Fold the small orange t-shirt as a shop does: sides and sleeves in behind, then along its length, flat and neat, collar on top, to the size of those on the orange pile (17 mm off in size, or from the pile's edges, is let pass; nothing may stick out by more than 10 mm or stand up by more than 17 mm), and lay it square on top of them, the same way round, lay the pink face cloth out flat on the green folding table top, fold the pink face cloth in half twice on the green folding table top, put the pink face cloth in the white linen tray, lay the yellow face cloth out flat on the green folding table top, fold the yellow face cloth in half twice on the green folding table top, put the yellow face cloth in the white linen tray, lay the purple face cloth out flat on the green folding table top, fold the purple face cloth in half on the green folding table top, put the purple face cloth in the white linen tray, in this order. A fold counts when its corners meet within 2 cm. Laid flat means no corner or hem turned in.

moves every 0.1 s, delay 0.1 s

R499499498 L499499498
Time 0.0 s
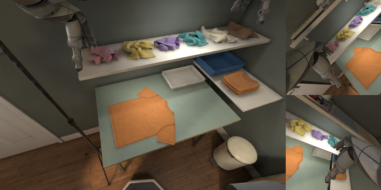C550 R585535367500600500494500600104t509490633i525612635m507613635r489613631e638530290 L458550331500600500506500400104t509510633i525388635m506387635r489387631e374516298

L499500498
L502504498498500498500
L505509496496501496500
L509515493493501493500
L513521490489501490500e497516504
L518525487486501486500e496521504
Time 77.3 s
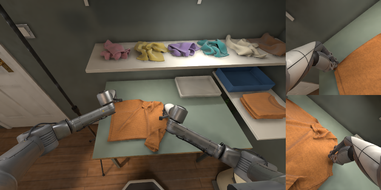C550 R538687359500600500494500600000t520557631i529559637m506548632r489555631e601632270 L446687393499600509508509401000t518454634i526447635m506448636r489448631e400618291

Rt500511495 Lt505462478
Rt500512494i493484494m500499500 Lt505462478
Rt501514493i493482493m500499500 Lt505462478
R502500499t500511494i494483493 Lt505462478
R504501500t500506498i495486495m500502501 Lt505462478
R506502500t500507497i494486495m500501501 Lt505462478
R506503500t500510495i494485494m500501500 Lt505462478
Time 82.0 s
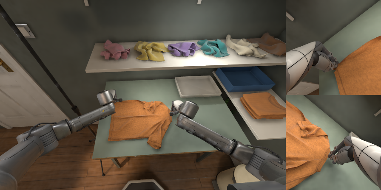C550 R553685365500600500494500600000t519554632i528559637m505548633r489553631e610626270 L446687393499600509508509401000t518454634i526447635m506448636r489448631e400618291

R500497497500499500500t499493502i498498499m501507502r500503500 Lt505462478
R498494494500495500500t498487502i499503500m501510502r500508501 Lt505462478
R495492489500491500500t497480501i499505498m500516502r500512500 Lt505462478
R493489485500488500500t497479501i500512500m500520503r500515500 Lt505462478
R493488483500486500500i499510498m500514500r500510500e518485502 Lt505462478
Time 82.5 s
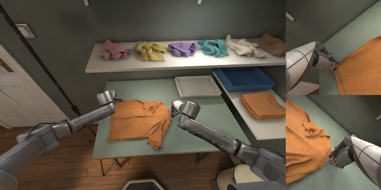C550 R551682361500600500484500599008t516537634i525560637m506562635r489565631e613625270 L446687393499600509508509401000t518454634i526447635m506448636r489448631e400618291

R492490482500485501500i499510499r500506500e518483503 Lt505462478
R491492482500485501500e515485502 Lt505462478
R491494481499485500500i500503500e512487502 Lt505462478
R491497481499486500500e511488503 Lt505462478
R491498481500486501500e510488503 Lt505462478
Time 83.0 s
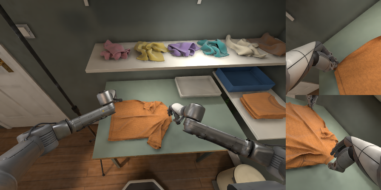C550 R547678353501600500460500592028t515529634i525573635m507573635r489573631e621617269 L445687393499600509508509401000t518454634i526447635m506448636r489448631e400618291

R490499481500485501500e509489504 Lt505462478
R490500481499485500500 Lt505462478
R490501481499485500500 Lt505462478
R490502481500485500500 Lt505462478
R489503482500486501500 Lt505462478
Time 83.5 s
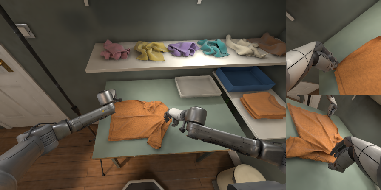C550 R542679342501600500434500575028t515528634i525573635m507573635r489573631e627611270 L445687393499600509508509401000t518454634i526447635m506448636r489448631e400618291

R490503484499488501500 Lt505462478
R492503486499490500500 Lt505462478
R494503489500492500500 Lt505462478
R496502492500495500500 Lt505462478
Lt505462478
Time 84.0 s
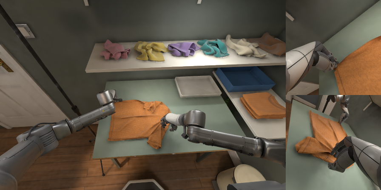C550 R537681335500600500420500561028t515528634i525573635m507573635r489573631e628608273 L445687393499600509508509401000t518454634i526447635m506448636r489448631e400618291

R499499499500499500500 Lt505462478
Lt505462478
Lt505462478
R499501499500500501500 Lt505462478
R498504500501500502500 Lt505462478
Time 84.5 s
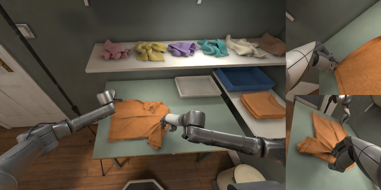C550 R537681334500600500419500559028t515528634i525573635m507573635r489573631e628608273 L445687393499600508508509401000t518454634i526447635m506448636r489448631e400618291

R497507501502500502500 Lt505462478
R496510501502500502500 Lt505462478
R497513501502500503500 Lt505462478
R499514500 Lt505462478
R499512499501500501500 Lt505462478
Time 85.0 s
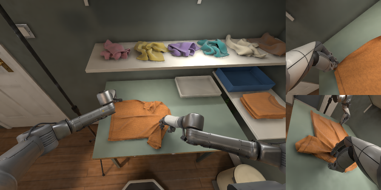C550 R535686335496600503419495559028t515528634i525573635m507573635r489573631e627611271 L446687393499600509508509401000t518454634i526447635m506448636r489448631e400618291

R499509498501500501500 Lt505462478
R500505499 Lt505462478
Lt505462478
R500501499 Lt505462478
Lt505462478
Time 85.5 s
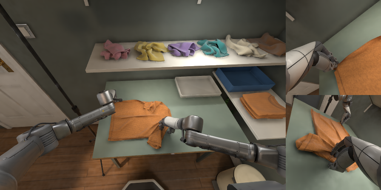C550 R535690336495600504420493559028t515529634i525573635m507573635r489573631e625614270 L445687393499600509508509401000t518454634i526447635m506448636r489448631e400618291

Lt505462478
Rt500503500i500497500m500497500r500497500 Lt505462478
Rt501505500i500495500m500496500r500495500 Lt505462478
R499501500i500495500m500496500r500495500 Lt505462478
Rt501505500i500495500m500496500r500495500 Lt505462478
R498501500t501507500i500495500m500496500r500495500 Lt505462478
Ri500495500m500495500r500495500 Lt505462478
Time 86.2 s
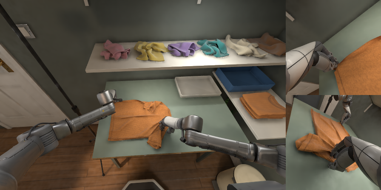C550 R535690336495600504420494559022t515529635i525566635m507568635r489566631e625614270 L445687393499600509508509401000t518454634i526447635m506448636r489448631e400618292

R498501500t502509499i500495500m500495500r500495500 Lt505462478
Rt502511499i500496500m500495500 Lt505462478
Rt502511499m500496500 Lt505462478
Rt501507499m500499500r500498500 Lt505462478
Rt502513496i499494498m500498499r500495500 Lt505462478
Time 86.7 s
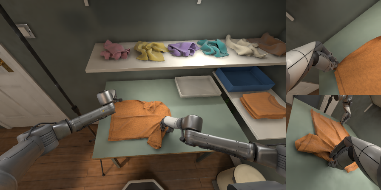C550 R535690336495600503420494559010t516534636i525560636m507561635r489561631e625614270 L445687393499600509508509401000t518454634i526447635m506448636r489448631e400618291

Rt502516495i499491498m500496499r500493500 Lt505462478
Rt501513496i499493498m500496499r500495500 Lt505462478
R500499499t501511496i499494498 Lt505462478
Rt501510497r500499500 Lt505462478
Rt500507498i499496499 Lt505462478
Rt500505499i500497499m500498500 Lt505462478
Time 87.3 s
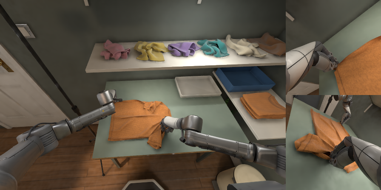C550 R535690336495600504420493559000t517542634i524556635m507559635r489554632e625614270 L446687393499600509508509401000t518454634i526447635m506448636r489448631e400618291

R500498499t500503499i500498499 Lt505462478
R501495498500499499500r500499500 Lt505462478
R502493498499498498500t500502499m500499499 Lt505462478
R504491498499497498500t500502500i500499500 Lt505462478
R505492497499496499500t500501500 Lt505462478
R506495496499495499500 Lt505462478
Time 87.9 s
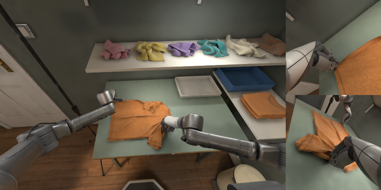C550 R536687335497600503418496557000t517541634i525557635m507559635r489553632e627611272 L445687393499600509508509401000t518454634i526447635m506448636r489448631e400618291

R507498497499495498500 Lt505462478
R508499497499495498500t500501500 Lt505462478
R509500496499494499500 Lt505462478
R510499496499494499500 Lt505462478
R512499496499494499500 Lt505462478
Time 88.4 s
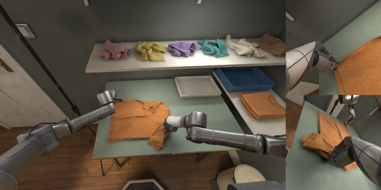C550 R540686334499600501412498548001t517541634i525557635m507558635r489553632e630603276 L446687393499600509508509401000t518454634i526447635m506448636r489448631e400618291

R512499495499494499500r500499500 Lt505462478
R511499496499494500500 Lt505462478
R509499497500496500500 Lt505462478
R506499498500498500500 Lt505462478
Lt505462478
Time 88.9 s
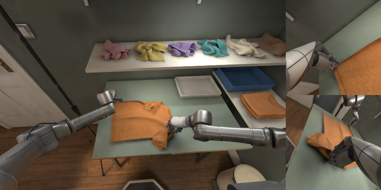C550 R546686332500600500408500539001t517541635i525557635m507558635r489552632e634595279 L445687393499600509508509401000t518454634i526447635m506448636r489448631e400618291

Lt505462478
Lt505462478
Lt505462478
Lt505462478
Lt505462478
Lt505462478
R499501498 Lt505462478
R499502498 Lt505462478
R500502499 Lt505462478
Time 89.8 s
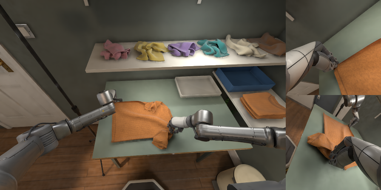C550 R547687332500600500408500538001t517541635i525557635m507558635r489552632e634594280 L445687393499600509508509401000t518454634i526447635m506448636r489448631e400618291

R500502499 Lt505462478
Lt505462478
Lt505462478
Lt505462478
Lt505462478
Rt500501500i500499500m500500501r500501500 Lt505462478
R500498499t499497500i500504501m500505501r500507500 Lt505462478
R500497499t498491500i500512500m500511500r500519502 Lt505462478
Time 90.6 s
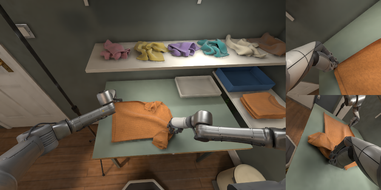C550 R547688332500600500408500539002t517541635i525557636m507559636r489553632e634595280 L445687393499600509508509401000t518454634i526447635m506448636r489448631e400618291

R499497499t498488500i500515500m500513500r500519500 Lt505462478
R499497499r500513499 Lt505462478
Ri500506500 Lt505462478
Lt505462478
Rr500501500 Lt505462478
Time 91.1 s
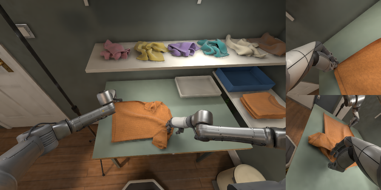C550 R547687332500600500408500539028t515529635i525573636m507573636r489573631e634594280 L445687393499600509508509401000t518454634i526447635m506448636r489448631e400618291

Lt505462478
Lt505462478
Lt505462478
R499497499 Lt505462478
R500492499 Lt505462478
R501488498 Lt505462478
R501486498 Lt505462478
R501485499 Lt505462478
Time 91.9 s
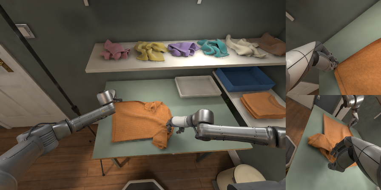C550 R547685332500600500408500539029t515528635i525573636m507573636r489574631e635593279 L445687393499600508508509401000t518454634i526447635m506448636r489448631e400618291

R501485499 Lt505462478
R500487499 Lt505462478
Lt505462478
R500498499 Lt505462478
Lt505462478
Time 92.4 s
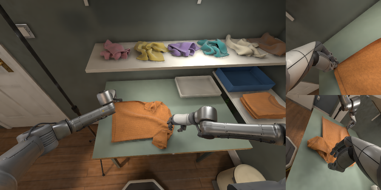C550 R548678332500600500408500539029t515528635i525573636m507573636r489574631e637588280 L445687393499600509508509401000t518454634i526447635m506448636r489448631e400618291

Lt505462478
R499499499t500502500i500498500m500499500r500499500 Lt505462478
R499498501500504500500 Lt505462478
R500497504500508500500r500499500 Lt505462478
R500496506500511500500 Lt505462478
R500496508500513499500 Lt505462478
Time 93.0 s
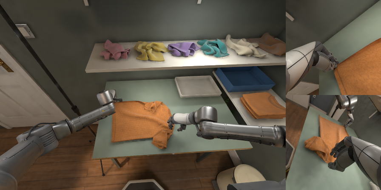C550 R548677333500600500410500544026t515530635i525572636m507572636r489573631e637590278 L445687393499600508508509401000t518454634i526447635m506448636r489448631e400618291

R500496509501514500500 Lt505462478
R500496510501514500500 Lt505462478
R500497510500514500500 Lt505462478
R499497510500514500500 Lt505462478
R499497509501514499500 Lt505462478
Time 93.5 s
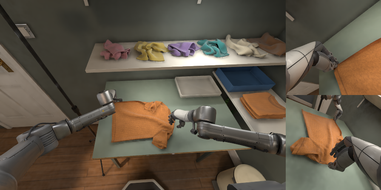C550 R549676339499600499426500568026t515530635i525572636m507572636r489573631e635599272 L445687393499600509508509401000t518454634i526447635m506448636r489448631e400618291

R499497510501514499500 Lt505462478
R499498510501514500500 Lt505462478
R499498511501513500500 Lt505462478
R498498511500513499500 Lt505462478
R498499511500513499500 Lt505462478
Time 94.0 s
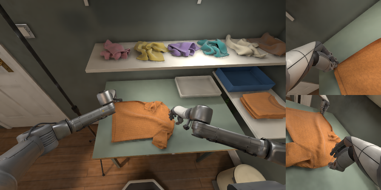C550 R549675345499600500446500584026t515530635i525572636m507572636r489573631e630608268 L445687393499600509508509401000t518454634i526447635m506448636r489448631e400618291

R498499512501513499500e486514503 Lt505462478
R498499513501513500500e486513505 Lt505462478
R498499513501513500500 Lt505462478
R498500513500514499500 Lt505462478
R497499514500514499500 Lt505462478
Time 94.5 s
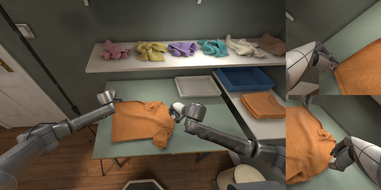C550 R548675352499600500467500594026t515530635i525572636m507572636r489573631e623616269 L446687393499600509508509401000t518454634i526447635m506448636r489448631e400618291

R497499515501514499500 Lt505462478
R497500514501514500500 Lt505462478
R497499515500514500500 Lt505462478
R497499515500514499500 Lt505462478
R497500515501514499500 Lt505462478
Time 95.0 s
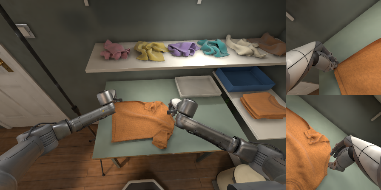C550 R547675361499600499497501600026t515530635i525572636m507572636r489573631e613624273 L446687393499600509508509401000t518454634i526447635m506448636r489448631e400618291

R497500515501514500500 Lt505462478
R496499514500514500500 Lt505462478
R497499514500513499500 Lt505462478
R497500514501513499500e479504515 Lt505462478
R497500514501514499500 Lt505462478
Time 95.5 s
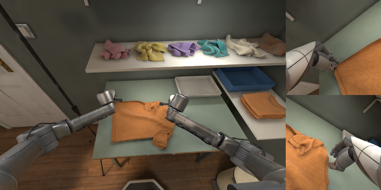C550 R546675370500600499523501597026t515530635i525572636m507572636r489573631e601629278 L446687393499600509508509401000t518454634i526447635m506448636r489448631e400618291

R497501514500514500500 Lt505462478
R497501514500513500500 Lt505462478
R497503513500513499500 Lt505462478
R497503514501514499500 Lt505462478
R497504514501514499500 Lt505462478
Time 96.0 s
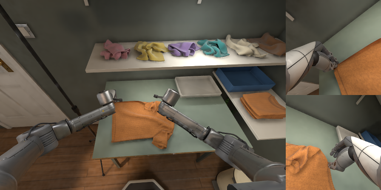C550 R544677377500600499545501589026t515530635i525572636m507572636r489573631e589631285 L446687393499600509508509401000t518454634i526447635m506448636r489448631e400618291

R496505513500513500500 Lt505462478
R496505512500513500500 Lt505462478
R497504511501512500500 Lt505462478
R497504509501511499500 Lt505462478
R498503507501508499500 Lt505462478
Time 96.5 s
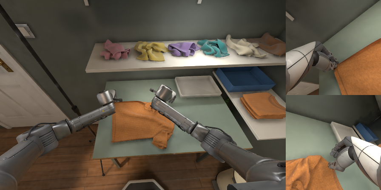C550 R542680385499600499566501575026t515530635i525571636m507572636r489573631e576631291 L446687393499600509508509401000t518454634i526447635m506448636r489448631e400618291

R498501505500505500500 Lt505462478
R500500502500503500500 Lt505462478
Lt505462478
Lt505462478
Lt505462478
Lt505462478
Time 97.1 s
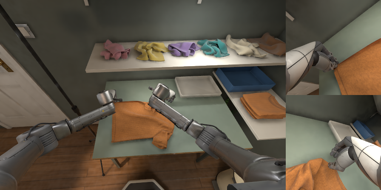C550 R542681387500600500573500569026t515530635i525571636m507572636r489573631e571630294 L446687393499600509508509401000t518454634i526447635m506448636r489448631e400618291

R500499499 Lt505462478
R501499499 Lt505462478
Lt505462478
Lt505462478
Lt505462478
Lt505462478
Lt505462478
R500501499 Lt505462478
R500505499499500501500 Lt505462478
R500509498e499497503 Lt505462478
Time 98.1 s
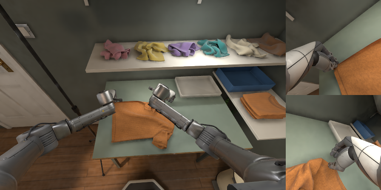C550 R542681387500600500573500569026t515530635i525571636m507572636r489573631e571630294 L446687393499600509508509401000t518454634i526447635m506448636r489448631e400618291

R500511498499500501500 Lt505462478
R500512499 Lt505462478
R500513499500500501500 Lt505462478
R500511499 Lt505462478
R500507499 Lt505462478
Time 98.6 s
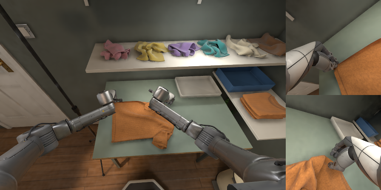C550 R541688387498600498573503569026t515530635i525571636m507572636r489573631e570630294 L446687393499600509508509401000t518454634i526447635m506448636r489448631e401618291

R500503499 Lt505462478
Lt505462478
Lt505462478
Rt500499499 Lt505462478
Ri500500499 Lt505462478
Rt501504500i500495500m500495500r500496500 Lt505462478
R500500498t501504501m500494500r500495500 Lt505462478
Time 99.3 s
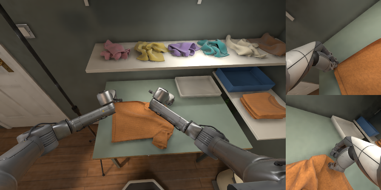C550 R542690387498600498572503569026t515530634i525571635m507572636r489572631e570630294 L446687393499600509508509401000t518454634i526447635m506448636r489448631e401618291

R499500497i500495500r500495500 Lt505462478
Rt501505500i500494500m500494500r500495500 Lt505462478
R499500498t501506500i500494500m500494500r500495500 Lt505462478
Rt501506500i500495500r500495500 Lt505462478
Rt501506499m500497499r500496500 Lt505462478
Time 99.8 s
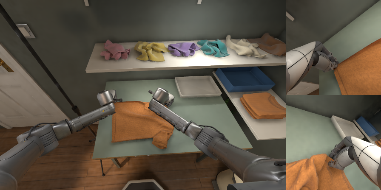C550 R541690387498600498572503569012t516535635i525563636m507563636r489565631e570631294 L446687393499600509508509401000t518454634i526447635m506448636r489448631e401618291

Rt501507498i499496499m499497499r500494500 Lt505462478
Rt501512496i499493497m499496498r500492500 Lt505462478
Rt501514495i499492497m500496498 Lt505462478
Rt501510497m500497499 Lt505462478
Rt501511496 Lt505462478
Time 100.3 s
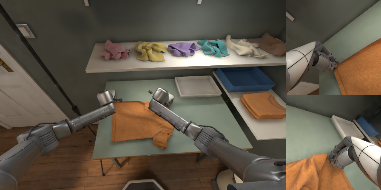C550 R541690387498600498572503569000t517542633i525557634m506557634r489555632e569631294 L446687393499600509508509401000t518454634i526447635m506448636r489448631e401618291

Rt501511496 Lt505462478
Rt501510497 Lt505462478
Rt500508498i498495499 Lt505462478
Rt500507498i499496499m500499500 Lt505462478
Rt500506498r500499500 Lt505462478
R501498499t500503499i500497499 Lt505462478
R501496499501500499500t500502499i499498499r500499500 Lt505462478
R501494500t500501500i499499500m500500501 Lt505462478
R502492501501500499500t500501500 Lt505462478
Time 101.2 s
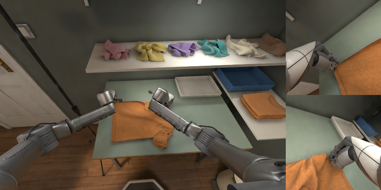C550 R541689387499600499573501569000t517542634i525557635m506557635r489553632e570631293 L446687393499600508508509401000t518454634i526447635m506448636r489448631e401618291

R503492503501500499500i500499500 Lt505462478
R504495503t500501500r500499500 Lt505462478
R504498504500502500500 Lt505462478
R505499504500504500500 Lt505462478
R506499505500505500500 Lt505462478
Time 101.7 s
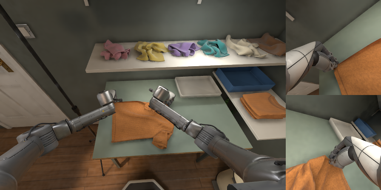C550 R543687389500600500574500567000t517541634i525557635m506557636r489552632e570630295 L446687393499600509508509401000t518454634i526447635m506448636r489448631e400618291

R507500506500507500500 Lt505462478
R506499505501507500500t500501500 Lt505462478
R505498504501505500500 Lt505462478
R504499502500504499500 Lt505462478
Ri500503500m500502500r500507500 Lt505462478
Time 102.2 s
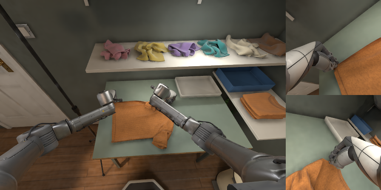C550 R546687392500600500581500559000t517542634i525556635m506557636r489552631e567628297 L446687393499600509508509401000t518454634i526447635m506448636r489448631e401618291

R500499499500500500500t500499500m500503500r500505499 Lt505462478
Rr500506500 Lt505462478
Rr500504500 Lt505462478
Lt505462478
R500498499t499497500i500503500m500503500r500505500 Lt505462478
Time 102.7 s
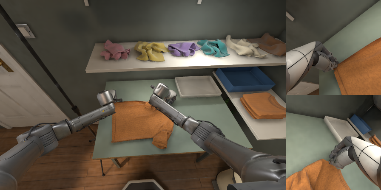C550 R546687392500600500581500558002t517541634i525559635m506560636r489559631e566628298 L446687393499600509508509401000t518454634i526447635m506448636r489448631e401618291

R500497499t499494500i500507500m500507500r500507500 Lt505462478
R501496499t498491500i500510500m500509500r500509500 Lt505462478
R501495499t498491500i500510500m500509500r500509500 Lt505462478
Lt505462478
R500498499 Lt505462478
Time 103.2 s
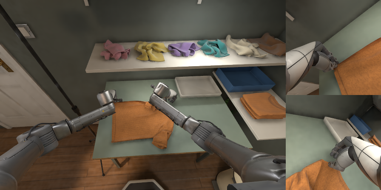C550 R546686392500600500581500558021t516532634i525569635m506569636r489570631e567628298 L446687393499600509508509401000t518454634i526447635m506448636r489448631e401618291

Lt505462478
Rt500499500 Lt505462478
Lt505462478
Lt505462478
Lt505462478
R501495499500499500500 Lt505462478
R501488500500496500500 Lt505462478
R501484500500492500500 Lt505462478
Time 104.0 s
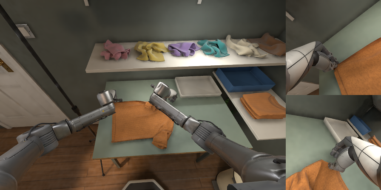C550 R546684392500600500580500559027t515529634i525572635m506572636r489573631e567628298 L446687393499600509508509401000t518454634i526447635m506448636r489448631e401618291

R501484499500489500500e517498500 Lt505462478
R499487498500487500500e518498499 Lt505462478
R496491496500486501500 Lt505462478
R493492494500486501500 Lt505462478
R490493492500486500500 Lt505462478
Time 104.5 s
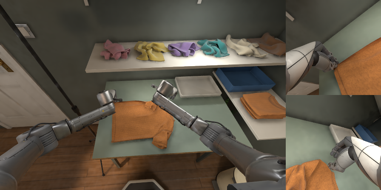C550 R545678392500600500565500576027t515529634i525572635m506572636r489573631e575627296 L446687393499600509508509401000t518454634i526447635m506448636r489448631e400618291

R488495489500487500500 Lt505462478
R487496488500487501500 Lt505462478
R486495488500486501500 Lt505462478
R485496488500486500500 Lt505462478
R485497488500487500500 Lt505462478
